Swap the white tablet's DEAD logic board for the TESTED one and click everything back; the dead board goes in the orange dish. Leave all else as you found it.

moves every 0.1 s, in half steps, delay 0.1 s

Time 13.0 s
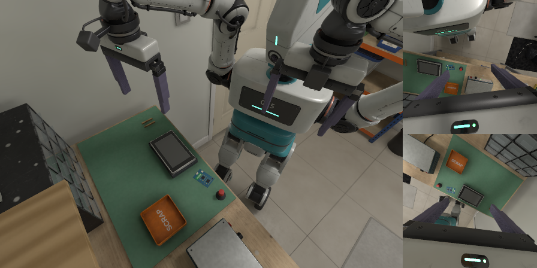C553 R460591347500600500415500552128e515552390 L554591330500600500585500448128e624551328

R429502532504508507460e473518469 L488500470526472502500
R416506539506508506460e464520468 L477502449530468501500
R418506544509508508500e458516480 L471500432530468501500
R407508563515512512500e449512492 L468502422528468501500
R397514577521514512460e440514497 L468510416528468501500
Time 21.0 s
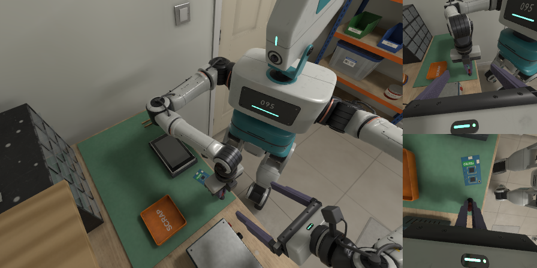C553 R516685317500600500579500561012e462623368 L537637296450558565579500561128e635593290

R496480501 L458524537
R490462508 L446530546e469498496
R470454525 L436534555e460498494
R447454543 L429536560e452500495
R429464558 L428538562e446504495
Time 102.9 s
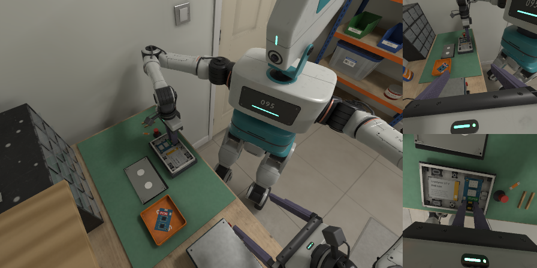C553 R465682377500600500438500579021e442622449 L534638287450558565579500561128e628595288

R500498500500502500500
R498484501500504500500
R492470503500508500500
R472466511500520500500
R446468522500532500500
R426480531500536500500
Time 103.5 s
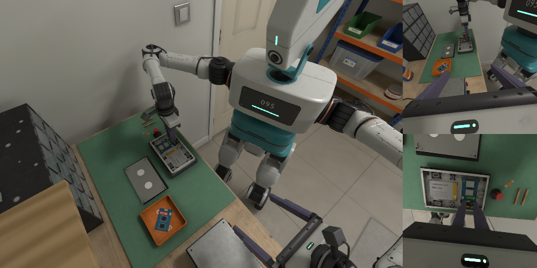C553 R463677379500600500445500584021e443621450 L534638287450557565579500561128e628595288

R415490537500536500500
R412500538500536500500
R413508537501536502500
R424520532501536502500
R437530525501536502500
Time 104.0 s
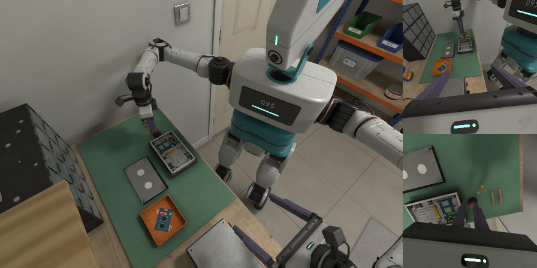C553 R440675388501600500477500597021e448620462 L534638287450557565579500561128e628595288

R458538518501536502500
R476540510501534502500
R491534503500526500500
R498524501500516500500
R500512500501508502500
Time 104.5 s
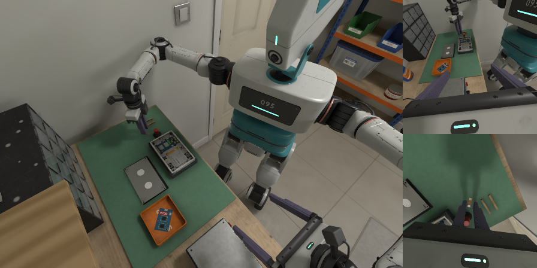C553 R430684392501600500509500600021e450620464 L534638287450558565579500561128e628595288

hold
hold
hold
R500512500498500501500
R500522500498500501479
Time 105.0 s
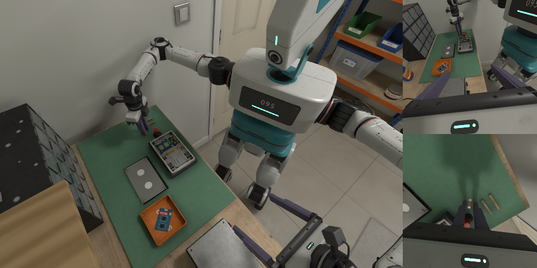C553 R430686392500600501512499599021e450620464 L534638287450558565579500561128e628595288

R500516500
hold
hold
hold
hold
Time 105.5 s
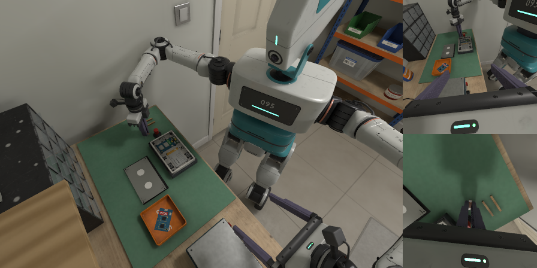C553 R430689392500600500512500599009e450620465 L534638287450558565579500561128e628595288

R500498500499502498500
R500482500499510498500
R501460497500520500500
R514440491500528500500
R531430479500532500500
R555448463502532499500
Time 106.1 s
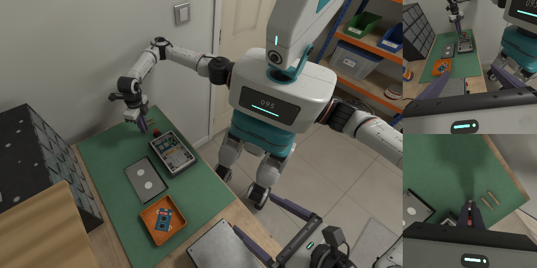C553 R431681392500600499526501597009e450620464 L534638287450558565579500561128e628595288

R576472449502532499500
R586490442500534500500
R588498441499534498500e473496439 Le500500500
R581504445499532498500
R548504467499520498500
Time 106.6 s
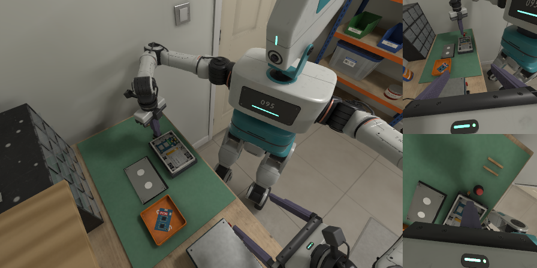C553 R451673378500600500555500584000e443620451 L534638287450558565579500561128e628595288

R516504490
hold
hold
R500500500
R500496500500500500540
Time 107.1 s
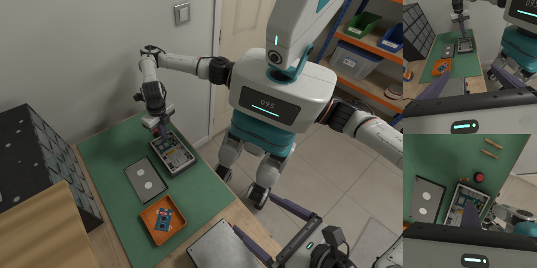C553 R457673374500600500562500579000e442620446 L534638287450558565579500561128e628595288

R500486500500500500540
R500478500500500500540
R500478500500500500540
R500482500
hold
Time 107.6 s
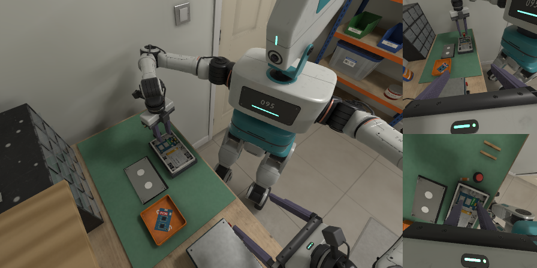C553 R457670374500600500562500579050e441619445 L534638287450558565579500561128e628595288

hold
hold
R500484500500500500519
R500464500
R500446500
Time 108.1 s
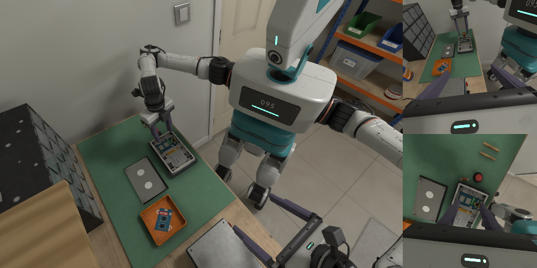C553 R457667374500600500562500579069e441619445 L534638287450558565579500561128e628595288

R500438500
R500440500
R500450500
R500462500
R500474500
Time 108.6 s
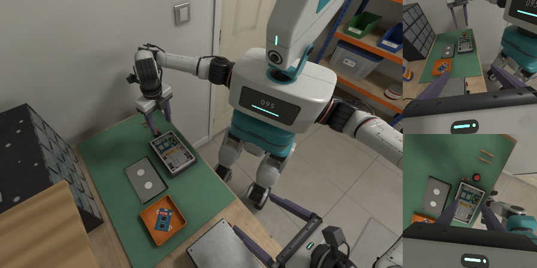C553 R457652374500600500562500579070e440616440 L534638287450558565579500561128e628595288

R500488500
hold
hold
R483502506501498502469
R463506510499494503500
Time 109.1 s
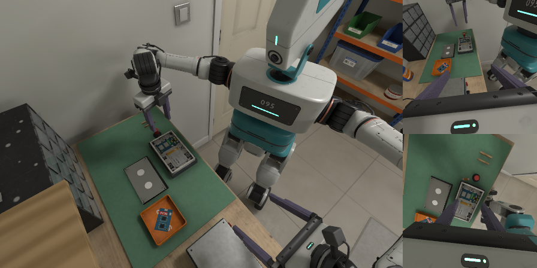C553 R457648374500600500562500579070e440615439 L534638287450558565579500561128e628595288

R444518517498494501500
R434532522500494500500
R434554522500494500500
R443574519500494500500
R460582513501494502500
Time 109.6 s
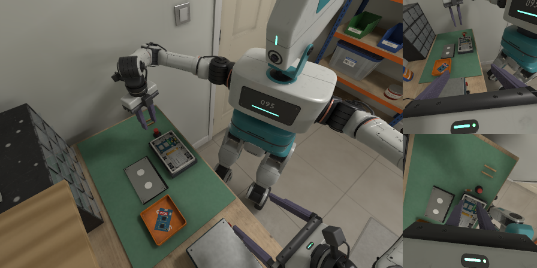C553 R443656379500600500557500582039e442618448 L534638287450557565579500561128e628595288

R477580508501494502500
R489568504499494503500
R494556502498494501500
R498540501500496500500
R499526498
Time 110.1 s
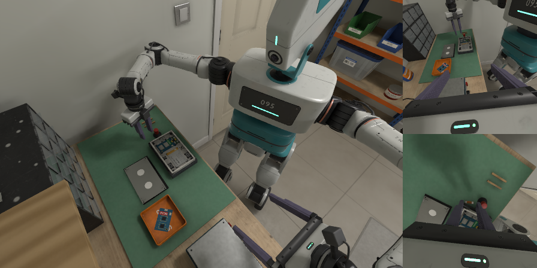C553 R436676381500600500552500585039e445621455 L534638287450558565579500561128e628595288

R501512497
R500504500
hold
hold
hold
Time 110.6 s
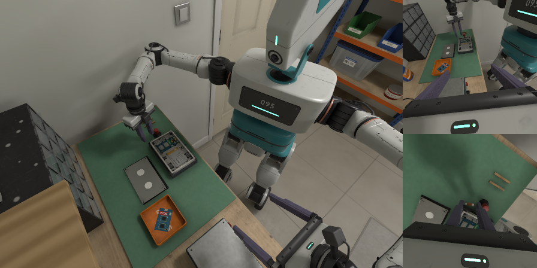C553 R436680381500600500552500586039e445621455 L534638287450558565579500561128e628595288

R502522499
R502544499
R500544500
R500532500
R500518500
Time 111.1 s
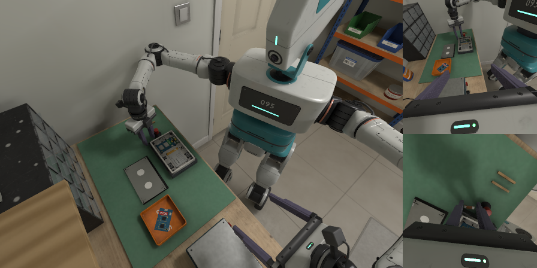C553 R436687381500600500552500585039e445622455 L534638287450558565579500561128e628595288

hold
R500504500500498500500
R500504500500498500493
hold
hold
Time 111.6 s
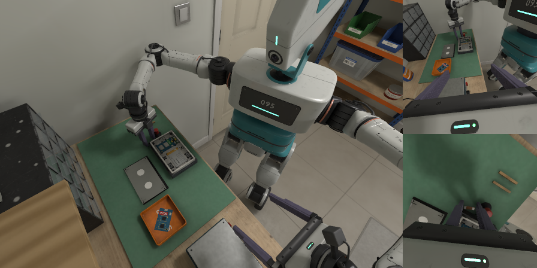C553 R436688381500600500551500586039e445622455 L534638287450558565579500561128e628595288

hold
hold
R500502500500500500497
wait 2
R500502500500500500496
R500502500500500500509
R496502501
R487496504
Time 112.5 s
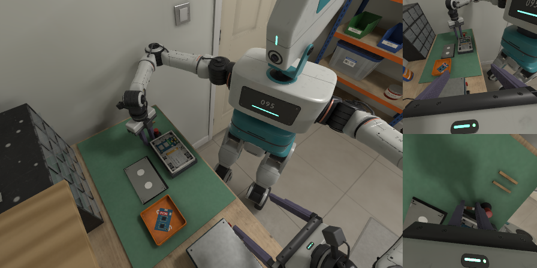C553 R436688381500600500551500586032e445622455 L534638287450558565579500561128e628595288

R473492509
R462494513
R466498511
hold
hold
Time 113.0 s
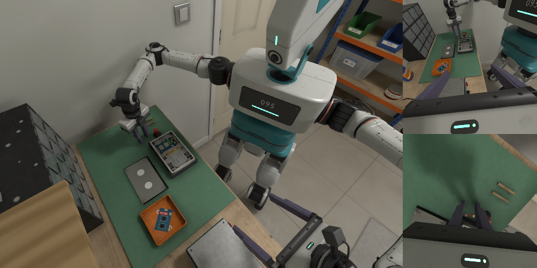C553 R429688383500600500551500586031e445622456 L534638287450558565579500561128e628595288

hold
R500500500500500500508
R502500499
R519500494
R534500489
R534500489
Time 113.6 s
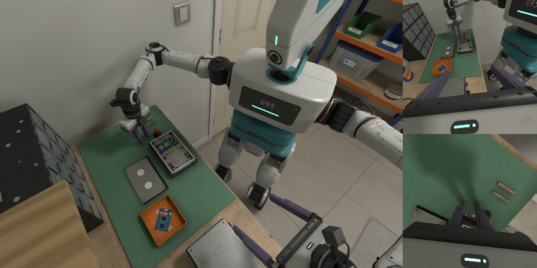C553 R431688383500600500551500586039e445622456 L534638287450558565579500561128e628595288

R527500491
R513504494
R503508497
R500508500
hold
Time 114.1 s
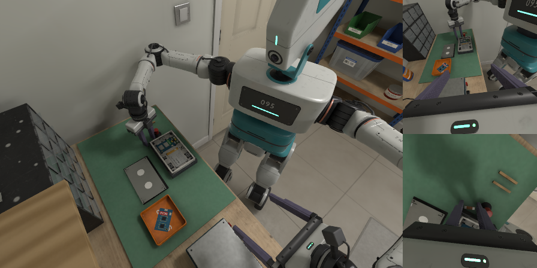C553 R436688380500600500551500586039e445622455 L534638287450558565579500561128e628595288

R500504500500500500490
hold
hold
hold
hold
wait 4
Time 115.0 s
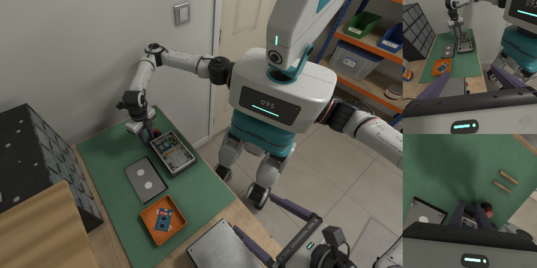C553 R436689380500600500551499586029e445623455 L534638287450558565579500561128e628595288

hold
hold
hold
hold
hold
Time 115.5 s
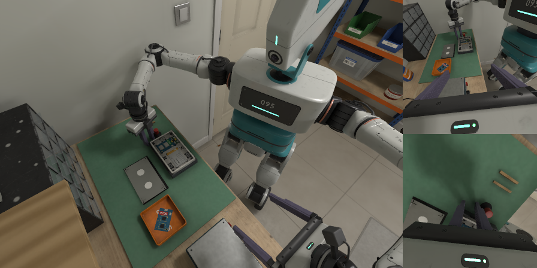C553 R436689380500600500551500586029e445622455 L534638287450558565579500561128e628595288

hold
R499486503
R496468506
R493446511
R493432511499502498487
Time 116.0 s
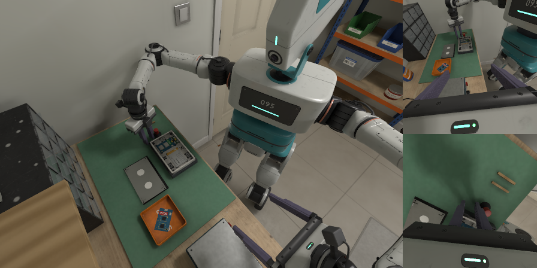C553 R436685381500600500551500586029e445622456 L534638287450558565579500561128e628595288

R520438496494506487500
R547450478488508477500
R563452475486510471500
R570452481489510468500
R568454496493508466500
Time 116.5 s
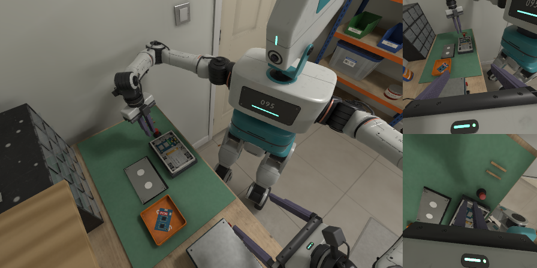C553 R444669379515599492556498583016e445621456 L534638287450557565579500561128e628595288

R565458512495506466500
R566464533501504464500
R569472549509502463500
R567484560516502465500
R561494568519500468500
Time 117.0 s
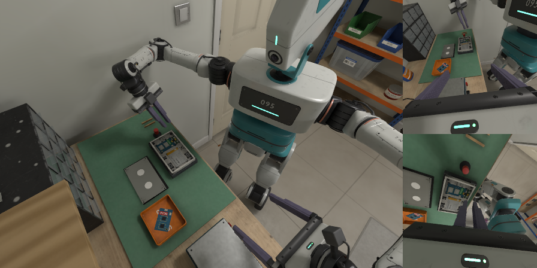C553 R463659384545589490557480579016e448620462 L534638287450557565579500561128e628595288

R558502571522500471500
R554506573525502473500
R553508571525504473500e525500538
R555510570523506473500
R554510566521510474500
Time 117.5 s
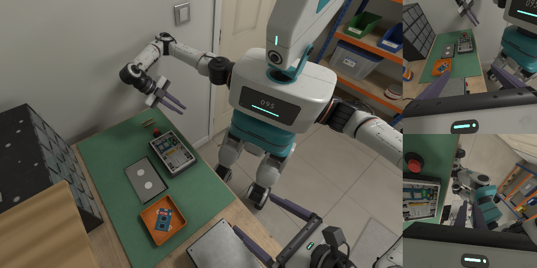C553 R479659404567574505550450571016e455618472 L534638287450557565579500561128e628595288

R553508563521514474500
R553508558519516475500
R556510555518520477500e555484545
R557510550516524478500
R558510546512526479500
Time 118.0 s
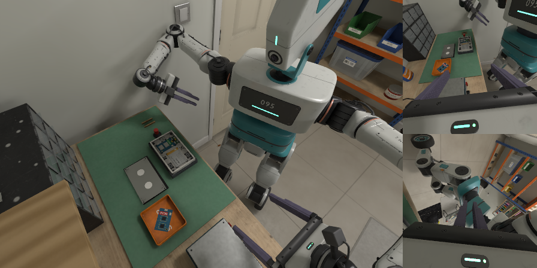C553 R494662421584554506543427552016e468614485 L534638287450557565579500561128e628595288

R555514538510526480500
R553518533508526480500
R552524529508526480500
R549532528508526478500
R542548526509524476500e520500508
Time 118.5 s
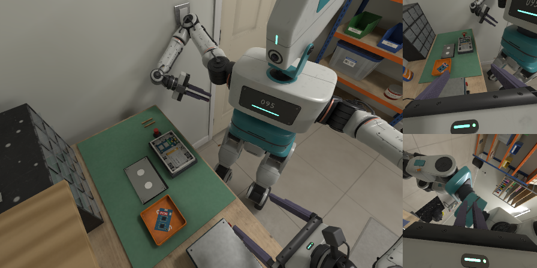C553 R509666431592536487538414534016e486607494 L534638287450557565579500561128e628595288

R537562523509522476500e496516501
R529574518507518477500e468532492
R522580514507516477500e448544484
R513566508506510485500e454542482
R508546504504504492500e471528489
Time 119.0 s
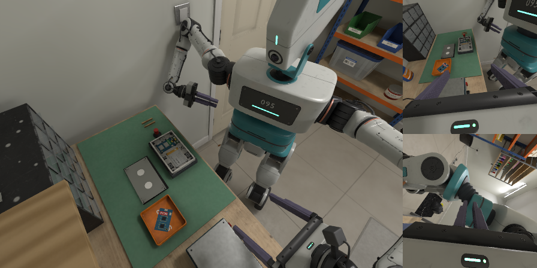C553 R519684437594514469521405521016e482613493 L534638287450558565579500561128e628595288

R504538501503504495500e470522485
R503536501503504497500e449512468
R501534502505504496500e408492432
R503526501503502497500e416492433
R504514499e464502468
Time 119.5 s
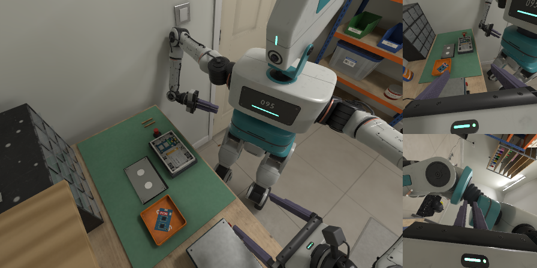C553 R520695438593509465516403518016e466618483 L534638287450558565579500561128e628595288

Re497498497
hold
hold
hold
R498518494503504497500e468514467
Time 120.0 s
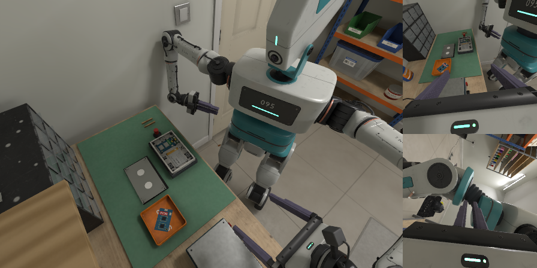C553 R520696438593509465515403517016e462618479 L534638287450558565579500561128e628595288

R496540487504508494500e435534427
R494562481506508494500e424564399
R494582477506506494500e438586392
R495596472506506494500e469610409
R494602468506508494500e498610437
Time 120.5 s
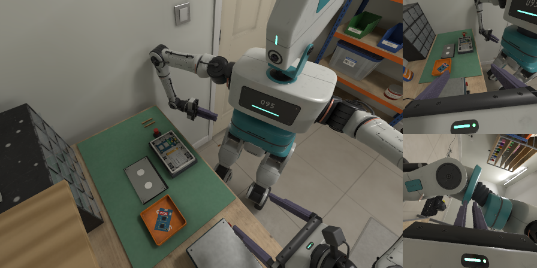C553 R519709434592506461511401512016e447631459 L534638287450558565579500561128e628595288

R496604468507508496500e520608459
R496604468505508496500e535604473
R497598472507508496500
R496590474507508496500
R494576477507508496500
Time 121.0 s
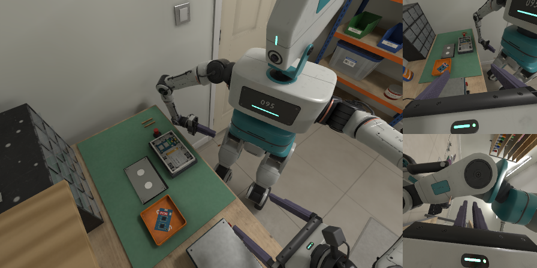C553 R518738425589502454505400507016e454662446 L534638287450558565579500561128e628595288

R494562483507508496500
R494546487507508496500
R497530491507508496500
R498516494
hold
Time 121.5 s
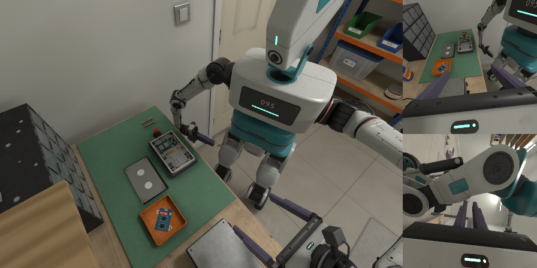C553 R517753420585499448500400501016e468680442 L534638287450558565579500561128e628595288

hold
hold
hold
R511500494500500500493
R520498489
R518498490
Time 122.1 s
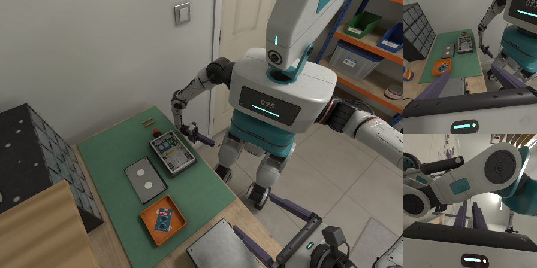C553 R518753420585500447500400500016e468680442 L534638287450558565579500561128e628595288

R510500492
R505500496
hold
R500500500
hold
hold
R500500500500500500497
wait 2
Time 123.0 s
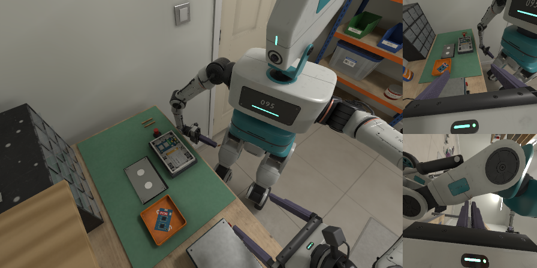C553 R520753418585500447500400500008e467679442 L534638287450558565579500561128e628595288

hold
hold
hold
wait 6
R496498501505500509540
R493496504510500516540
